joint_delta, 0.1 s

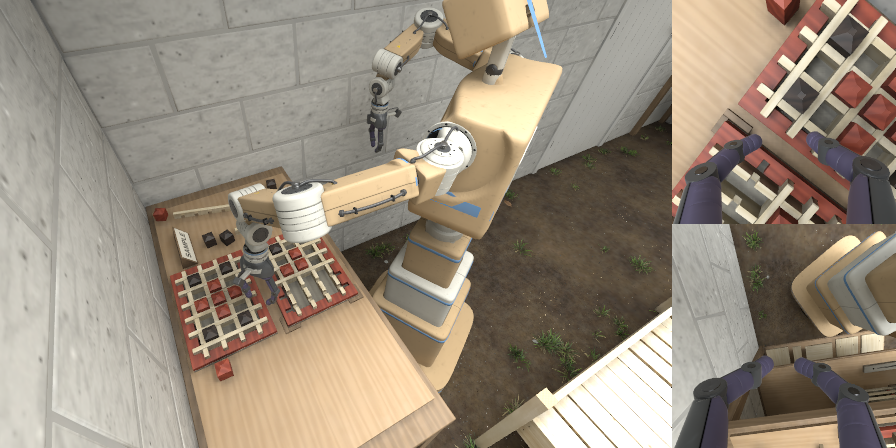R joints 104 14 -110 104 -71 9 40, 360 -136 980, 0 0 -100, -76 65 0, 20, tips 0 -19 146, 0 18 147. L joints 97 65 -125 86 -68 -5 -57, 329 564 896, -5 20 -98, 98 21 -1, 45, tips 0 31 146, 0 -30 146. Torso joints 576. Base. Camera -111 870 1718, 37 -58 -73, -84 -55 1

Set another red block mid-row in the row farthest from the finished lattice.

R500500500500500500500501t500500500i500500500 L510534480483523473367499t500500500i500500500 B500500500
